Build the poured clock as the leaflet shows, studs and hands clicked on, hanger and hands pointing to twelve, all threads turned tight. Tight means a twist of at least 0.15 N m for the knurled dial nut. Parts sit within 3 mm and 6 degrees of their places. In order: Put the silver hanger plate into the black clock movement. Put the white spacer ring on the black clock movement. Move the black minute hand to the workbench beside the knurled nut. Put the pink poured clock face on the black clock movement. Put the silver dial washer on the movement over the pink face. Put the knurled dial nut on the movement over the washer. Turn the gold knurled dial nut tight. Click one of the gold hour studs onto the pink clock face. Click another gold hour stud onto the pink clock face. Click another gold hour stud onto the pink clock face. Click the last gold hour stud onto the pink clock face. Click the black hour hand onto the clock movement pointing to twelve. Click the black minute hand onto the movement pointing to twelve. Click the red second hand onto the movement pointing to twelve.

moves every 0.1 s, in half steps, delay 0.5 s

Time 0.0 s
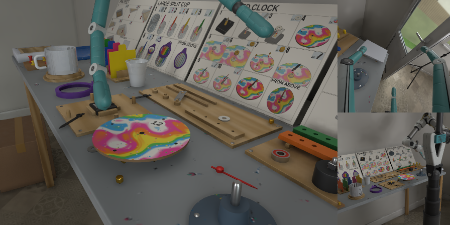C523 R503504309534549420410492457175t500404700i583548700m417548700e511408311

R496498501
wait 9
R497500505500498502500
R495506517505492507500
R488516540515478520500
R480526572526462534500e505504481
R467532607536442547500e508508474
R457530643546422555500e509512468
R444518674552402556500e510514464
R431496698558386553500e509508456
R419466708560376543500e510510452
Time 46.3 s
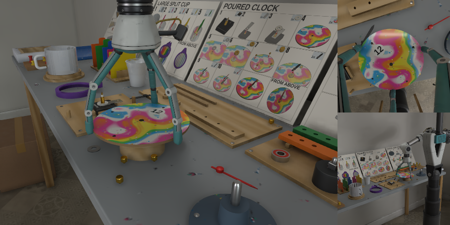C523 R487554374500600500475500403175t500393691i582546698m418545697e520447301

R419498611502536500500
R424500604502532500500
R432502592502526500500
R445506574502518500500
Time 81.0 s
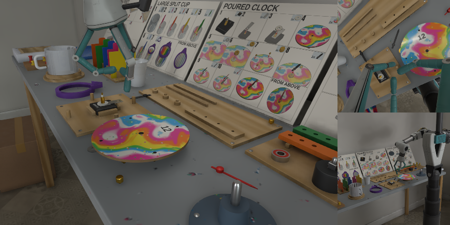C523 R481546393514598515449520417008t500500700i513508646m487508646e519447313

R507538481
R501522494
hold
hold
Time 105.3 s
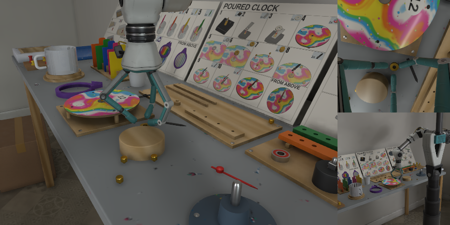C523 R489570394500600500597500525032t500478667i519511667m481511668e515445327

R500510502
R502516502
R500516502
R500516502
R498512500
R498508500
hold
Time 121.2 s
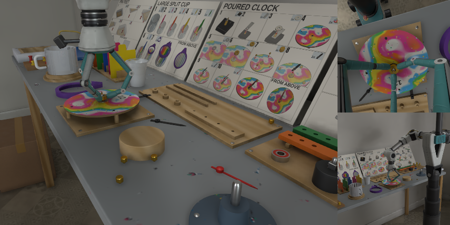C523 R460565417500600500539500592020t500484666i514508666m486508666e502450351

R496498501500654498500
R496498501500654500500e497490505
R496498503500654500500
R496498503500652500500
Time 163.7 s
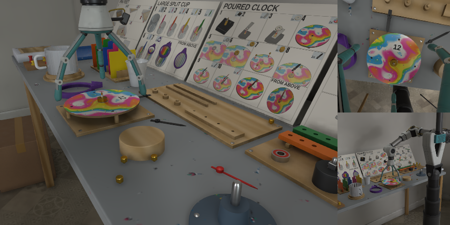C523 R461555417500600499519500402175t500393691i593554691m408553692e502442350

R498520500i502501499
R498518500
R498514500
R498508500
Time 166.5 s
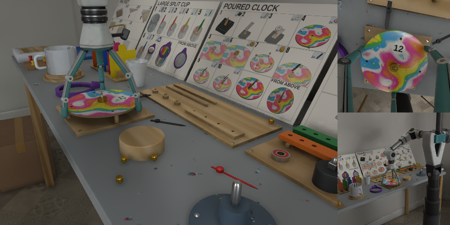C523 R460563417500600500520500402175t500400697i587551697m413550697e502447351

Rt500511503i490490504m514497504
Ri490489505m515497505
Rt500512504i488488505m517496505
R498500498500494498500t500516505i483485506m523493506
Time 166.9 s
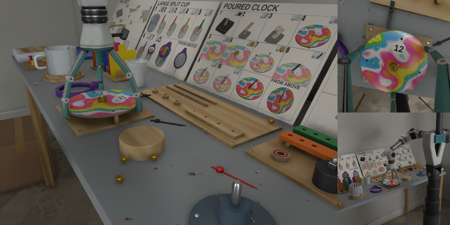C523 R460563417500600500524500403175t500400697i586552697m412549697e502447351

R498500498500492498500t500517505i481485507m524492507
R498500498500488500500
R498500498500486500500t499518506i480485507m525492507
R498500498498486500500i480484507m526492507
Rt499519506m526493507
Rt499518506i482483507m525494507
Rt499517505i483484506m524495506
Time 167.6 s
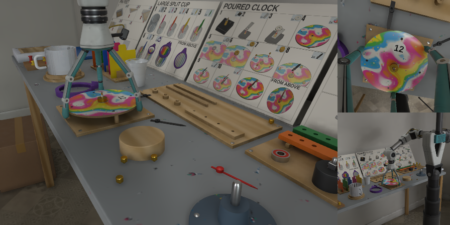C523 R460563417500600500525500403175t500401697i586551697m413549697e502447351

Rt499516505i484484506
Rt499516505i485485506m523496506
Rt499515505i486485506m522496506
R498500498500494498500t500508503i493493504m511498504
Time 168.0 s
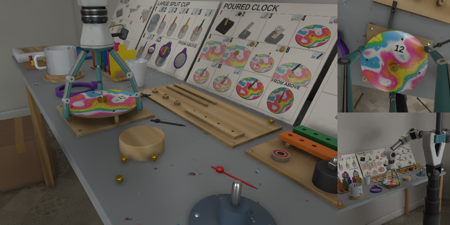C523 R460563417500600500528500404175t500400697i586551697m413549697e502448351

R496500499500498498500t500501500i500501500m498497500
R496500501500500498500t500500499i501501499m498497499
Rt500499499i501501498m498499499
R496496501t500499499i502501498m498500498
R498492500t500498499i502501498m497501498
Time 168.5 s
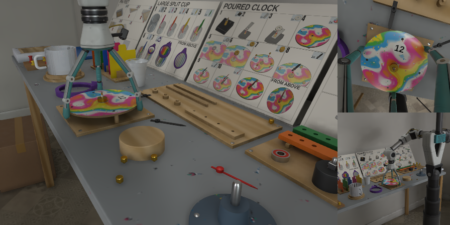C523 R461563417499600500528500404175t500400697i586550697m415552697e502448351

R498478500t500492494i507504495m494504495
R498462500t500492495i507503496
R496444501m496503497
R496430501m498502499
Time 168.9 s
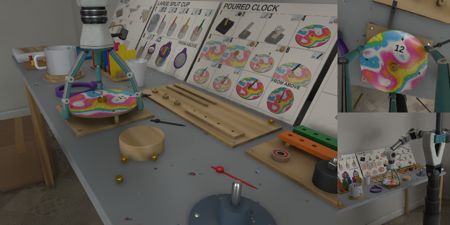C523 R460563417500600500528500404175t500398696i588552696m411550695e502447351

R496434501
Re505472495
Ri501500499
R498492500
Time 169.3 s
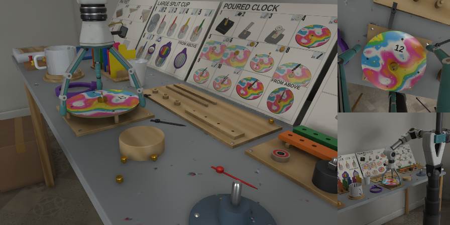C523 R460560417500600500528500404175t500389690i595555691m405554691e502445351

Ri501500500
hold
hold
Rt500501501i499500501
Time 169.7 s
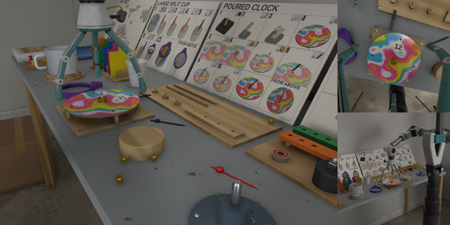C523 R460551417500600500528500404175t500389690i595555690m404555690e503440350

Rt500504503i496498503m504498503
Rt500509506i492495506m508495507
Rt500512507i489494507m511494508
Rt500510506i491495506m509495506
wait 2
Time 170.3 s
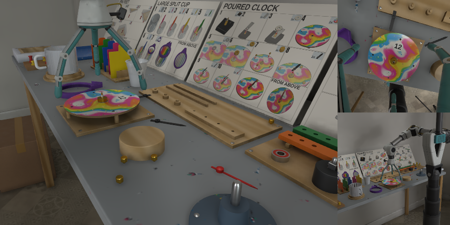C523 R460551417500600500528500404175t500389691i596556691m404555690e503439350

hold
hold
R498490500t500506500i495497500m506497500
R498484500t500511500i490494500m511494500
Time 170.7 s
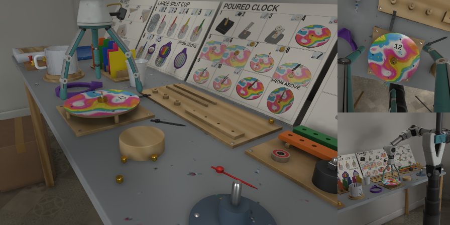C523 R460551417500600500528500404175t500403699i585549699m415549699e503439350

R498474500t500511500i490494500m511494500
R496470501t500511500i490494500m510494500
R496464501t500511500i490494500m511494500
R496462501t500511500i490494500m511494500
R498466500t500511500i490494500m511494500
Rt500511500i490494500m511493500
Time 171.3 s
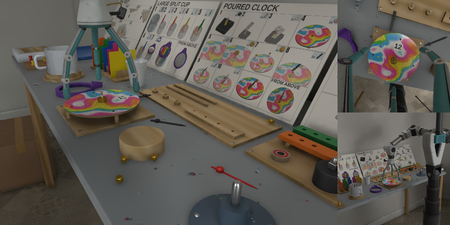C523 R460550417500600500528500404161t500413700i575543700m426543699e503438349

R500502500t500511500i490494500m511493500
R498524500t500511500i490494500m511493500
R498540500t500511500i490494500m511494500
R496546501t500511500i490494500m511494500
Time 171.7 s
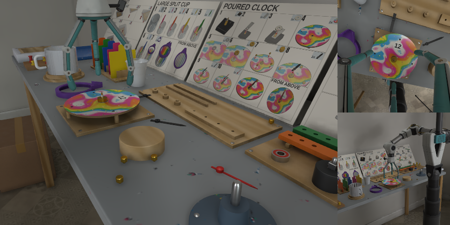C523 R460545417500600500528500404130t500428700i562536700m440535699e503435348

R498546500t500511500i490494500m511494490
R496546501t500512492i490494490m510494480
R498542500t500512480i489494479m510494471
R498538500t500512471i490494471m508495480
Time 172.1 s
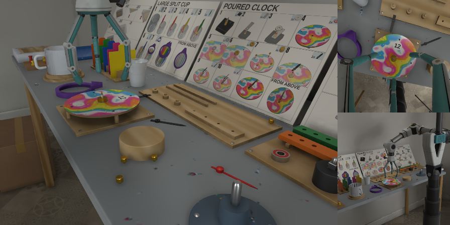C523 R461545417500600500528500404098t500443700i549528700m454526699e503437349

R496536501t500511478i491495480m508495490
R496532499t500511489i492496490m502499498
R496528501t500503498i498499498m504498500
R498524500t500504500i497498500m502499500e497512505
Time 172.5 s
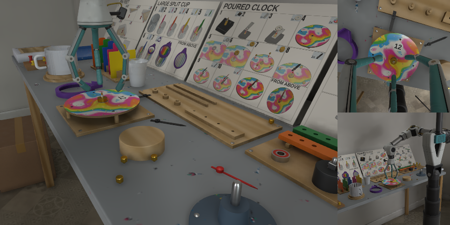C523 R461552417500600500528500404062t500460694i533519693m471517683e503441350

R498520500t500502499i497498499m504498499
R498514500t500502500i498499500m501500500
R498510500t500501500
R498504500m499500500
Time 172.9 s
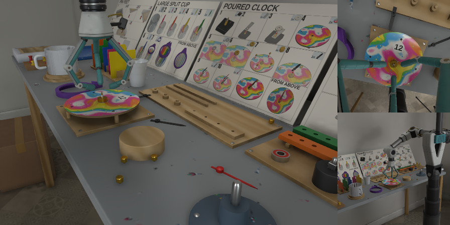C523 R460557417500600500528500404038t500474668i522513668m479512668e502444351

hold
hold
R498504500
R498510500
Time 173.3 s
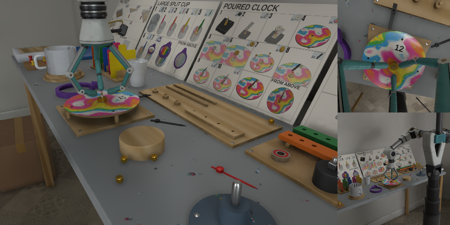C523 R460561417500600500528500404031t500478667i519511667m482511667e502446351

R498516500
R496516501
R496516501
R496512501
R498508500
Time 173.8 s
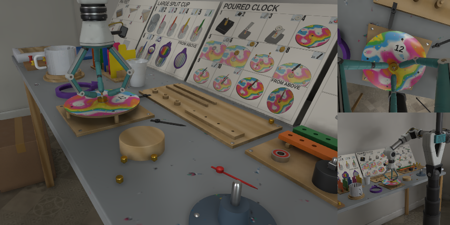C523 R461562417500600500528500404031t500478667i519511668m481511667e501446352

hold
hold
hold
Rt500503500i498499500m502499500
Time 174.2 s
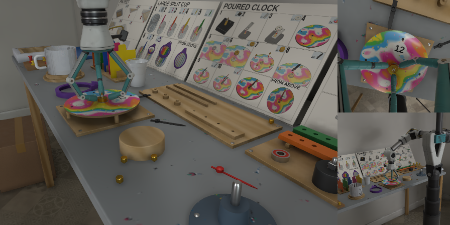C523 R461565417500600500528500404031t500478667i519511668m481511667e501448352

Rt500508500i493496500m507496500
Rt500501500i499499500m501500500
Rt500504498i494497497m506497497
Rt500510493i488493492m513493492
Rt500516490i481489488m520489488
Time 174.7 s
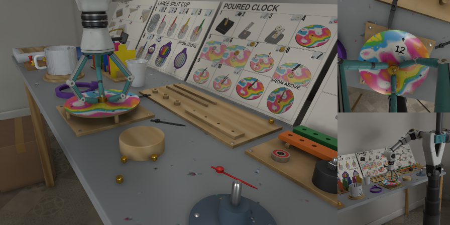C523 R461566417500600500528500404031t500478667i519511668m481511667e501449352

Rt500511494i487493493m514492492
Rt500509496i488493494m513492493
Rt500508496i488493493
Rm513492492
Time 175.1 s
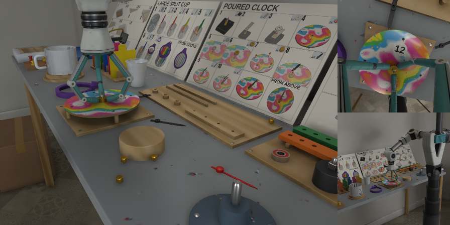C523 R461566417500600500528500404021t500484666i514508666m485509667e501449352

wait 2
R498498500500472500500
R498498500500444500500
R498498502500420500500t500509495i487492492m514492491
R498498502500410500500t500508496i489492493m514494492
R499498504500408500500t500510495i488489492m517495491
R499498504500410500500t500511494i487486490m520495489
R498498502498432500500t500513493i486484488m522495487
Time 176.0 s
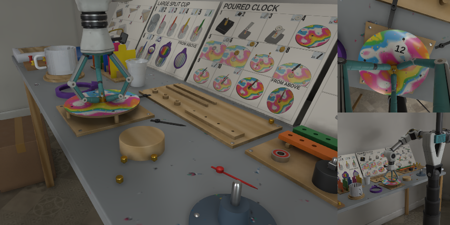C523 R461566417500600500533500406019t500485665i513508666m485508666e501449352

Rt500510496m524496486
R500500500i487484489m526497485
Rm526499485
hold
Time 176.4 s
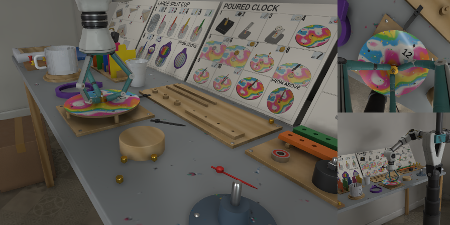C523 R461566417500600500571500430019t500486664i511512666m483505667e501450352

R500500500500498500500t500509496i488484489m527500484
hold
Rt500508497i488483489m528501484
R500500500500496500500
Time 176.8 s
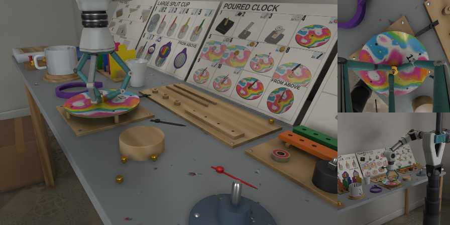C523 R461565417500600500585500448018t500487663i510510665m481503667e501450352

R500500500500482500500i488482489m529502483
R500502500500466500500
R500502500500452500500
R500502500500448498500t500507498i488481488m530503482
R500504500500460498500
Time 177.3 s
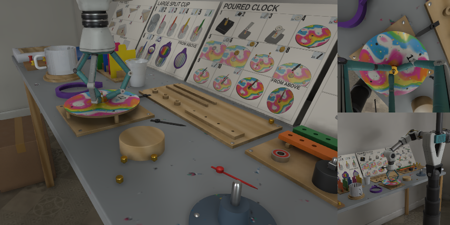C523 R461565417500600500586500449018t500487663i510510665m481503667e501450351

R500504502500474498500t500507499i489479488
hold
Ri490477487
hold
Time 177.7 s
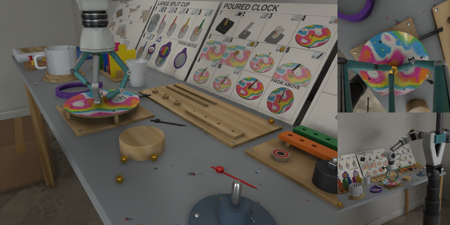C523 R460565417500600500594500466018t500488663i510512666m482503667e502450351

Rt500506500i490476487m530505483
R502504502498496500500
R502504502498484500500i491475487e498498502
R502504502498470500500
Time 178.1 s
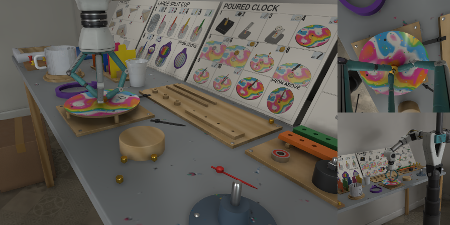C523 R460565417500600500597500475018t500488663i509513666m482502667e502450351

R500504502500460498500
R500504502500456498500
R500504502500466498500
hold
Ri490476485
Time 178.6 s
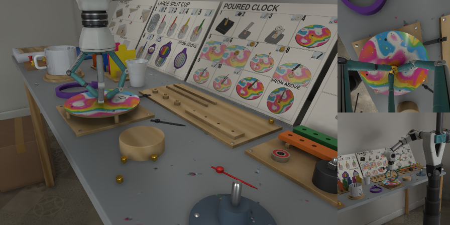C523 R460565417499600500598501480018t500488663i510512666m482502667e501450351

hold
hold
R501506506
Rt500506498i488489491m508497494
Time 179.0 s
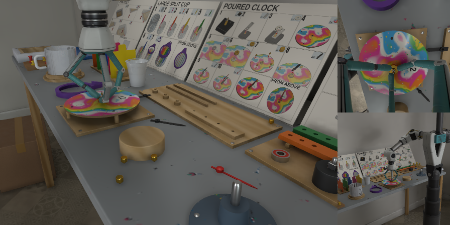C523 R460565417500600500600500498018t500487663i511511666m483503667e502450351

R502502502t500499500i505506507m485501511
R502500502t500497501i510509510m479502514
R502498500t500496501i510509508m484503509
R497498496t500496501i505509504m490502505
